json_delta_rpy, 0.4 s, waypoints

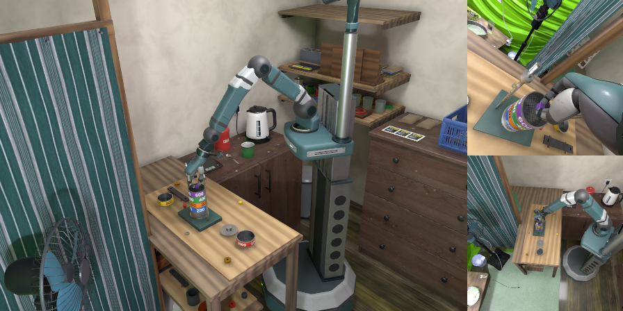R 618 179 194, -6 -4 -100, 95 31 -7, 2, tips 15 36 123, 15 61 125, 7 45 62. Base. Camera 659 1692 1116, -13 -88 -46, -98 17 -5

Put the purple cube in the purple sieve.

{"arm": {"position": {"x": -0.2, "y": 0.4, "z": -24.0}, "rotation": {"roll": 0.2, "pitch": -0.4, "yaw": -0.5}, "grip": 0.00, "thumb": {"thumb_x": 0.0, "thumb_y": 13.1, "thumb_z": -4.8}, "index": {"index_x": 2.3, "index_y": -13.7, "index_z": -4.8}, "middle": {"middle_x": -0.1, "middle_y": -0.8, "middle_z": 0.0}}}
